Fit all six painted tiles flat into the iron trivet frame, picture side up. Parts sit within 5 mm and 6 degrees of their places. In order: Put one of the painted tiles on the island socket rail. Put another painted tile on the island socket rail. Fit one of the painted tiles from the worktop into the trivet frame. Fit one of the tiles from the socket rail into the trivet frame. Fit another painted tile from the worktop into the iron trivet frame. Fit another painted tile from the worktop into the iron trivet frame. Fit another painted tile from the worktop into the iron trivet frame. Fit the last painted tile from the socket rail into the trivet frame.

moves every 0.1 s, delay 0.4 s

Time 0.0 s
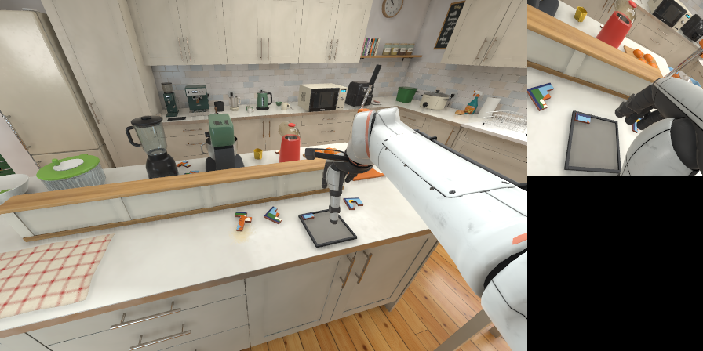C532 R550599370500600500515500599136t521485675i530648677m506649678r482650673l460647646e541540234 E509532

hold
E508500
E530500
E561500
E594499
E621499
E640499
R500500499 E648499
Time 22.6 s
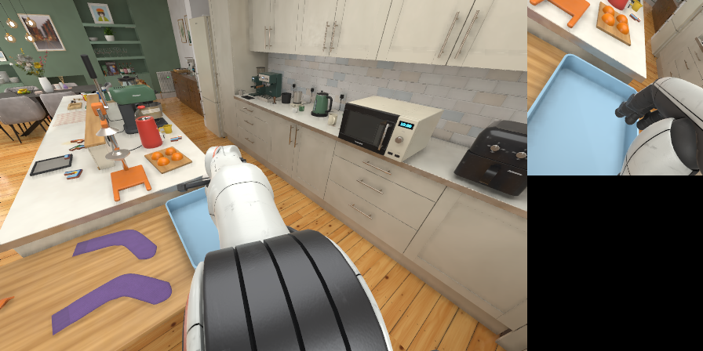C534 R455631386500600500459500591136t521484675i530648677m506649678r482650673l460647646e501539262 E446534

B487429510
B487429510
B487431510
B488433509
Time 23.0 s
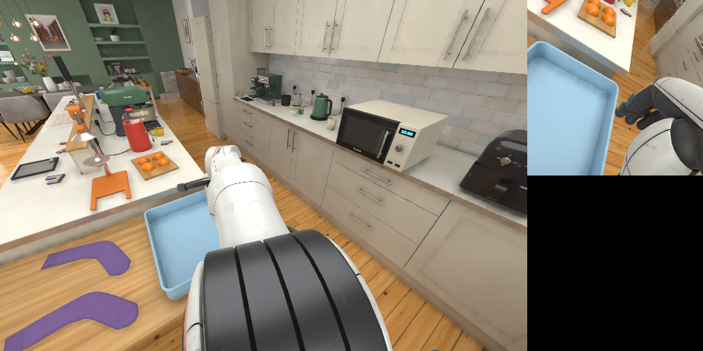C534 R456631386500600500459500591136t521484675i530648677m506649678r482650673l460647646e501539263 E446534

B488435509
B488436509
B489439509
B489440509
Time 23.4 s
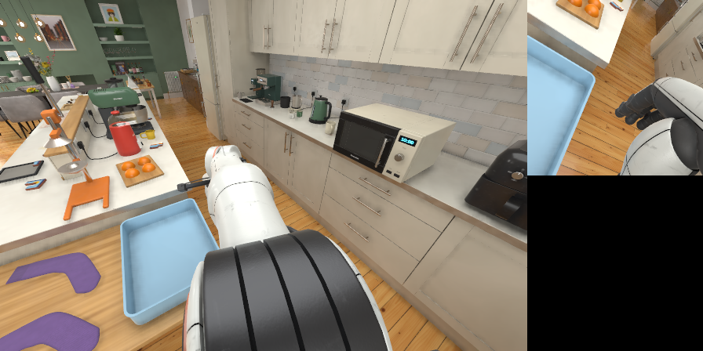C534 R455632386500600500459500591136t521484675i530648677m506649678r482650673l460647646e501539262 E446534

B489443508
B490444508
B491448507
B491451507
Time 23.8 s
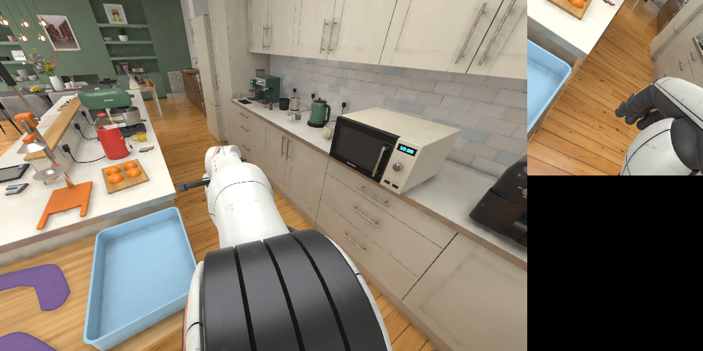C534 R455631386500600500459500591136t521484675i530648677m506649678r482650673l460647646e501539263 E446534

B491453507
B491455506
B492458506
B493461506
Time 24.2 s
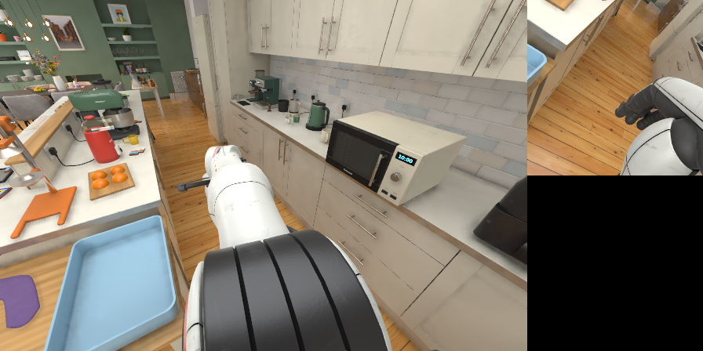C534 R455631386500600500459500591136t521484675i530648677m506649678r482650673l460647646e501539262 E446534

B493464505
B494467504
B494471504
B495475504
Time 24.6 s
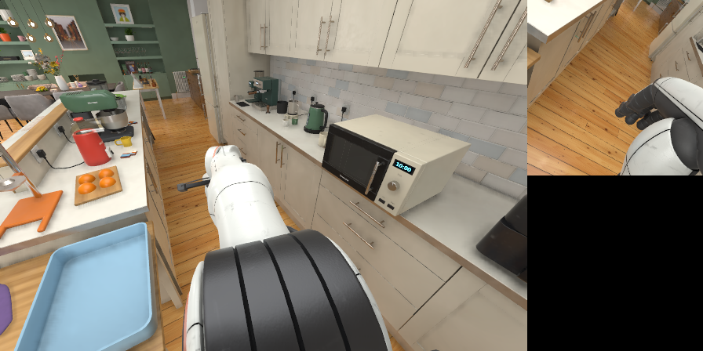C534 R455631386500600500459500591136t521484675i530648677m506649678r482650673l460647646e501539262 E446534

B496478503
B497480503
B497483502
B497487502
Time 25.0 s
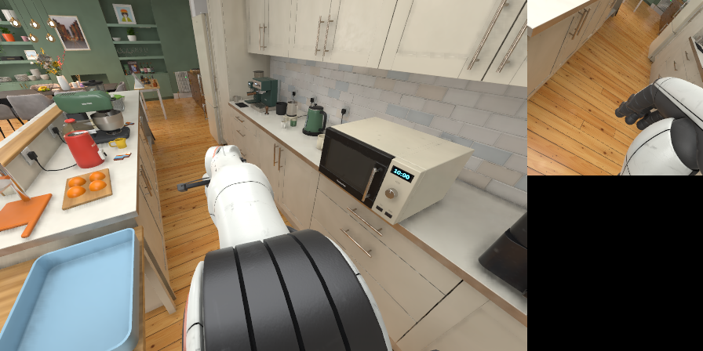C534 R455632386500600500459500591136t521484675i530648677m506649678r482650673l460647646e501539262 E446534

B498491501
B499495501
hold
B501498501
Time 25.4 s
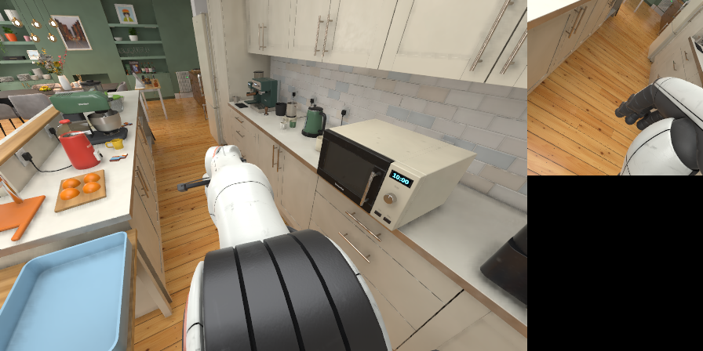C534 R455632386500600500459500591136t521484675i530648677m506649678r482650673l460647646e501539262 E446534

B504494503
B507490506
B510486508
B512483510
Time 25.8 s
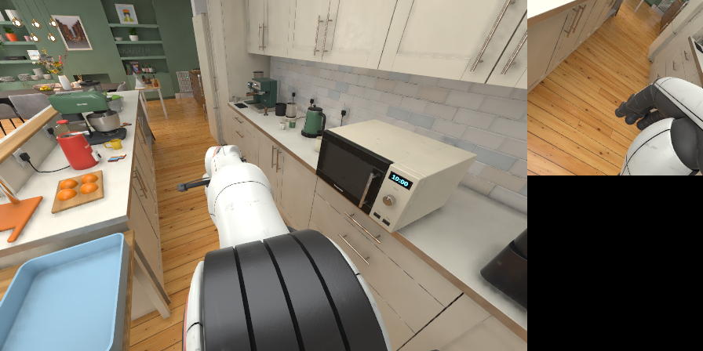C534 R455631386500600500459500591136t521484675i530648677m506649678r482650673l460647646e501539262 E446534

B515479512
B517475514
B520472516
B523468519
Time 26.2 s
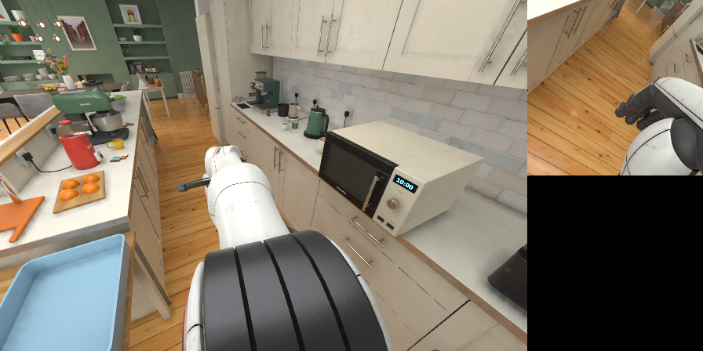C534 R456631386500600500459500591136t521484675i530648677m506649678r482650673l460647646e501539263 E446534

B525464521
B527462522
B529459524
B532456526
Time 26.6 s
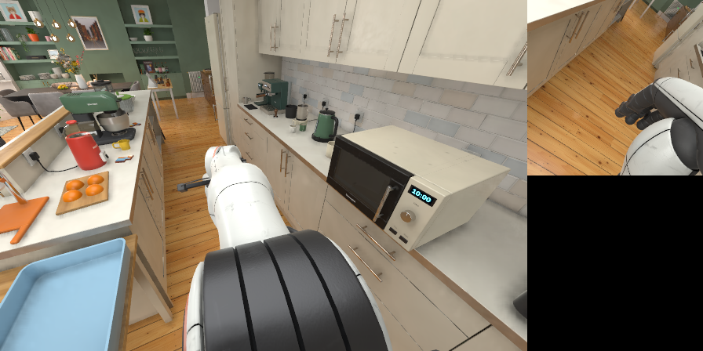C534 R455631386500600500459500591136t521484675i530648677m506649678r482650673l460647646e501539263 E446534

B534454527
B536451529
B536449530
B538447532
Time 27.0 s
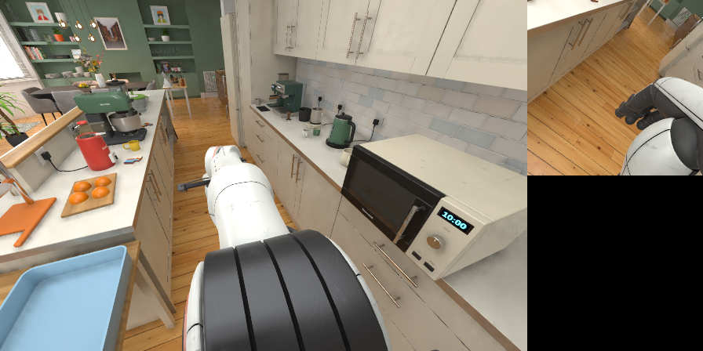C534 R455631386500600500459500591136t521484675i530648677m506649678r482650673l460647646e501539263 E446534

B540445533
B541444533
B542442534
B544441535
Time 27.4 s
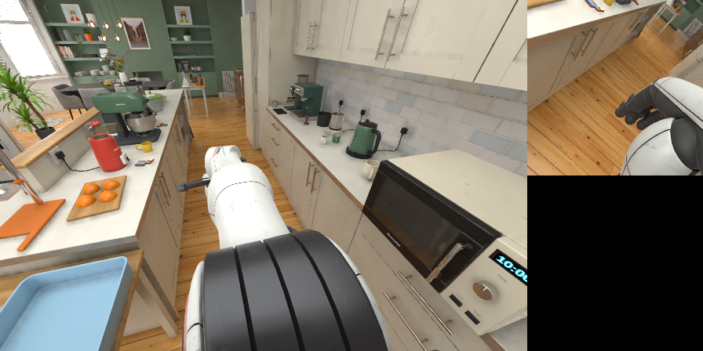C534 R456631386500600500459500591136t521484675i530648677m506649678r482650673l460647646e501539263 E446534

B545440535
B544441535
B544439536
B545439536
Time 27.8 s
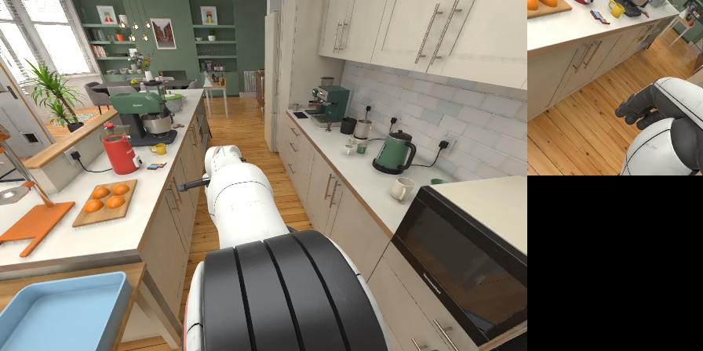C534 R455631386500600500459500591136t521484675i530648677m506649678r482650673l460647646e501539263 E446534

B544440536
B544440536
B543441535
B543441535
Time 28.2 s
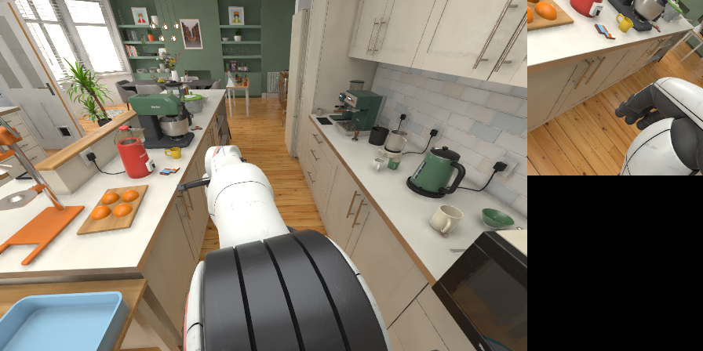C534 R455631386500600500459500591136t521484675i530648677m506649678r482650673l460647646e501539263 E446534

B541443533
B541444533
B539447532
B538449531
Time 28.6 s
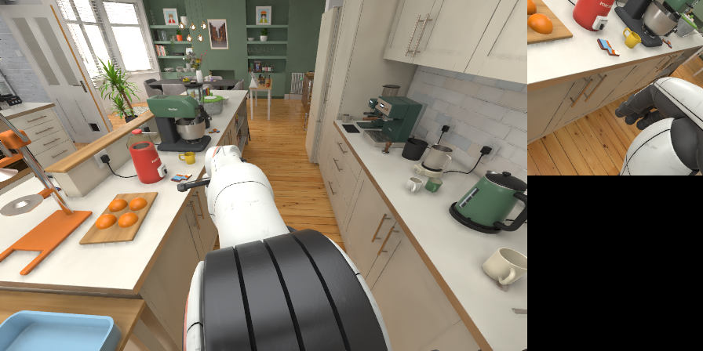C534 R455631386500600500459500591136t521484675i530648677m506649678r482650673l460647646e501539263 E446534

B537449530
B535451528
B532455526
B531457525
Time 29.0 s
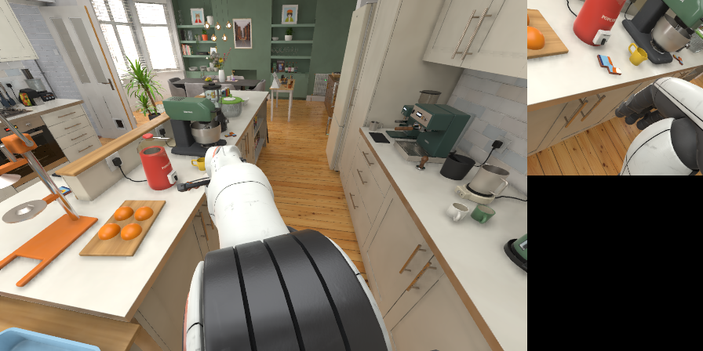C534 R455632386500600499459500591136t521484675i530648677m506649678r482650673l460647646e501539262 E446534

B529460524
B526463522
B523467519
B521471517
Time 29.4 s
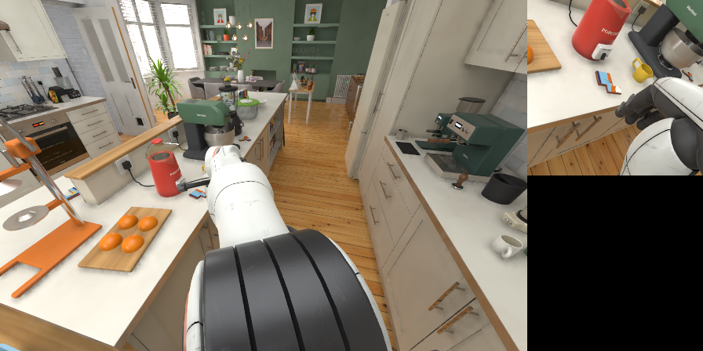C534 R455632386500600500459500591136t521484675i530648677m506649678r482650673l460647646e501539262 E446534

B519474516
B516477514
B514480511
B511484509
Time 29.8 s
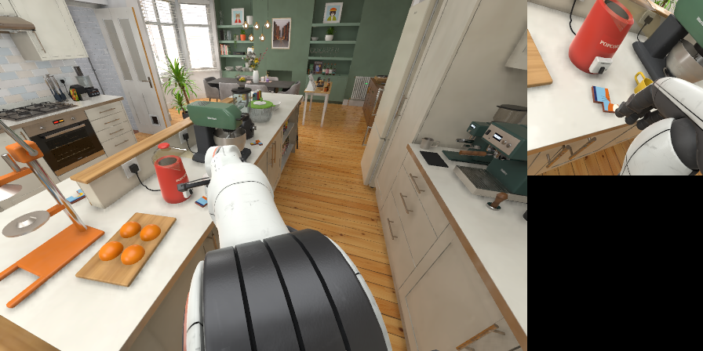C534 R455632386500600499459501591136t521484675i530648677m506649678r482650673l460647646e501539262 E446534

B508488507
B505493504
B502497502
B502495501
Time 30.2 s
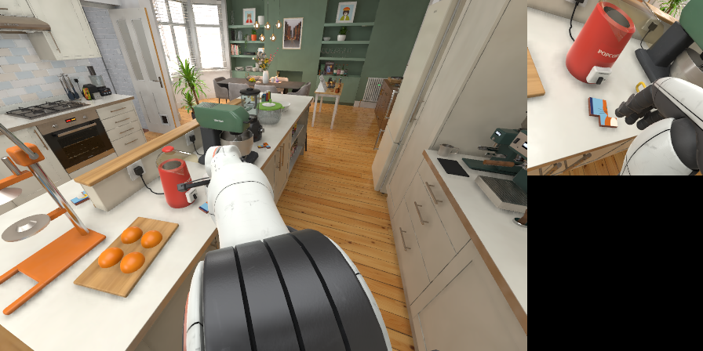C534 R455632386500600500459500591136t521484675i530648677m506649678r482650673l460647646e501539262 E446534

B503487502
B506476504
B509465507
B512455509
